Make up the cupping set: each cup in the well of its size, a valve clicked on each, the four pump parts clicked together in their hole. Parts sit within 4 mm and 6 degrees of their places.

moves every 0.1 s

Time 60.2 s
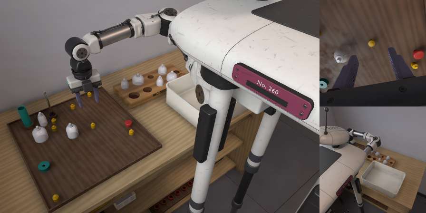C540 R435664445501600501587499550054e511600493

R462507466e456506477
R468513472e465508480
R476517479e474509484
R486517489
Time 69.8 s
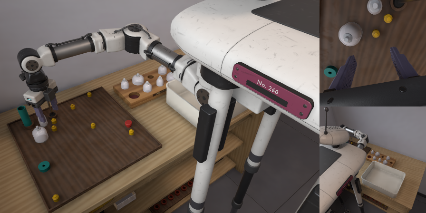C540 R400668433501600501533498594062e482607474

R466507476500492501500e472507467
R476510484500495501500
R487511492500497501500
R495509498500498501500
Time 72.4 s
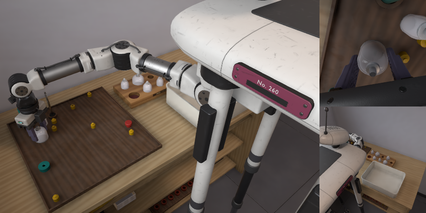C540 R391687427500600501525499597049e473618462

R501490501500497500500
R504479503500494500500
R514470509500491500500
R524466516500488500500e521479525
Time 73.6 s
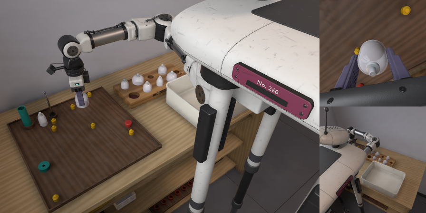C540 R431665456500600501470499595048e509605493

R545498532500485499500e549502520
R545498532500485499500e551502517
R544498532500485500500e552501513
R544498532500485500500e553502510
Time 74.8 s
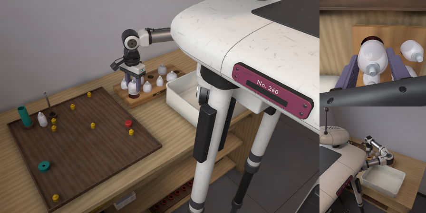C540 R477675488500600500421500561048e566615502

R500508500e499501500
Re499500500
hold
hold
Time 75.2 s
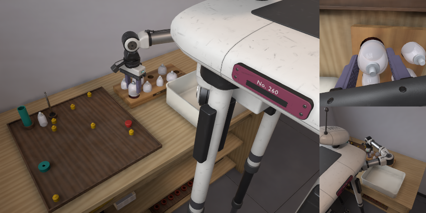C540 R477677488500600500420500561048e566616502

R500503500
R499507499
R499509499
R500508499
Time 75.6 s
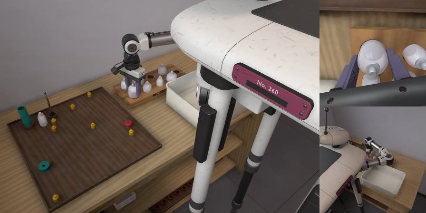C540 R477680488500600500420500561048e566617502

R500509500
R500511500
R500509500
R500506500
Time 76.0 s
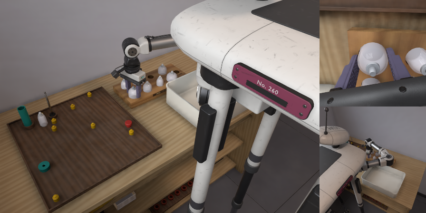C540 R477684488500600500420500561048e565619502

R500503500
hold
hold
R500501500500500500510
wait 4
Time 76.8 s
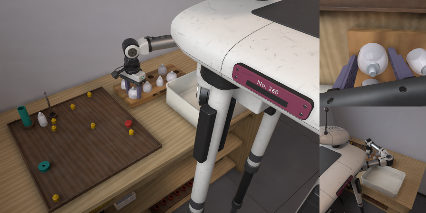C540 R477684488500600500420500561058e565620502

hold
R500494500
R500484500
R499472500500498500500e498482499
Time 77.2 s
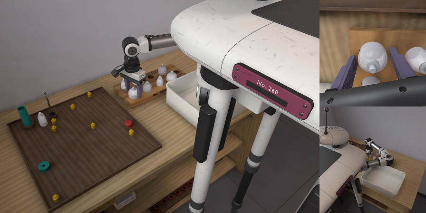C540 R477681488500600500420500561058e566618502

R498460499501496499500
R490458495502492499500
R477465489503486498500
R466476485504483497500e455481502
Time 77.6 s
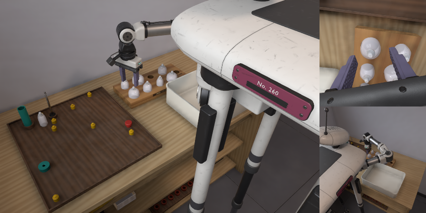C540 R472665485502600503413500550058e559609502

R459486482504482498500e449485500
R457493481504482499484e450491498
R456497480505482499500e449495495
R456499480505482499500e449496492
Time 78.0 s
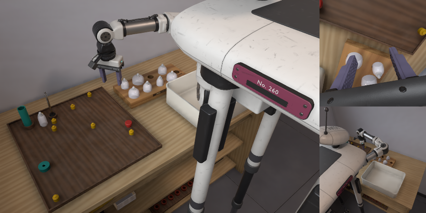C540 R453660477503599511403500525058e537604501

R456501480504482499500e452498490
R457502481504482500500e455500488
R457502481505481501500e458500486
R456502481505482501500e458499483
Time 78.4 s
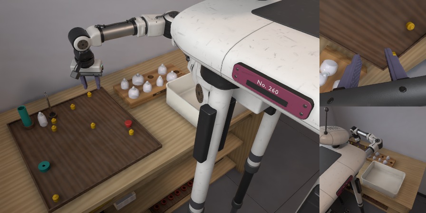C540 R434661469500598518400501497042e516604496

R456502480505482501500e459500481
R456502480505482502500e462501480
R456502481504482502500e465500479
R456502481504482502500
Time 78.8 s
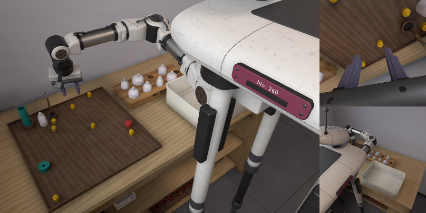C540 R415662460494597523405501470042e499604487

R456502481504482503500
R456503480504481503500
R457505481504481503500e472504476
R460510482504483503500e477505478
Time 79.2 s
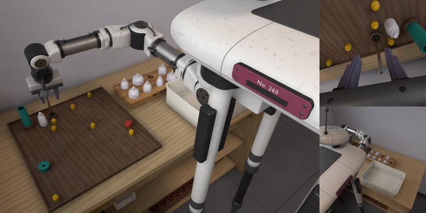C540 R396664452484595526417502445042e486606477

R466516486504485503500e481510482
R477519491503487503500e488512490
R489517496501491502500e498509499
R497511499500496502500
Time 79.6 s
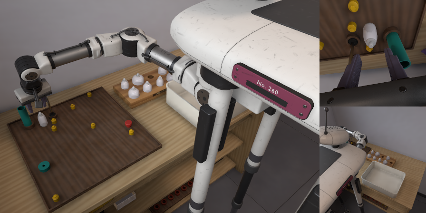C540 R385671447477594526429502430042e480610471

R499505500
R500502501
R500501501500500500500
hold
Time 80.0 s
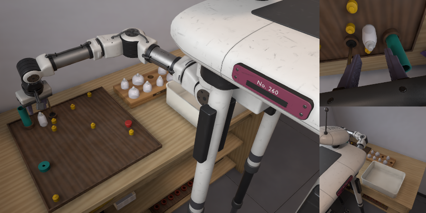C540 R385672447476593526429501429042e480611472

R501500500
R502500500
R502504500
R502512500
